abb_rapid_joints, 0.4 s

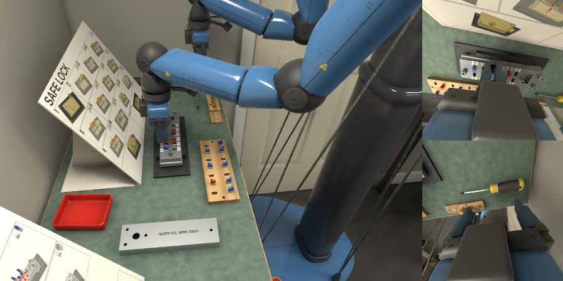R joints 24 -12 119 0 -107 -24, 329 -326 114, 0 0 -100, 0 -100 0, 94. L joints -33 16 77 0 -93 33, 462 -32 59, 0 0 -100, 0 -100 0, 11. Torso joints 828. Base. Camera 419 570 575, -11 -74 -67, -99 13 2
T_ROB_R: MoveAbsJ [23.9,-12.4,119.4,0.0,-107.0,-23.9], vmax, fine, tool0;
T_ROB_R: g_MoveTo 94.0;
T_ROB_L: MoveAbsJ [-33.0,15.9,77.0,-0.1,-92.7,32.8], vmax, fine, tool0;
T_ROB_L: g_MoveTo 11.2;
Set_torso [828.1];
Set_base [0.0,0.0,0.0];

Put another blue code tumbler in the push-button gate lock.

T_ROB_L: MoveAbsJ [-33.0,16.1,76.9,-0.1,-92.9,32.8], vmax, fine, tool0;
Set_base [0.1,-0.1,0.0];
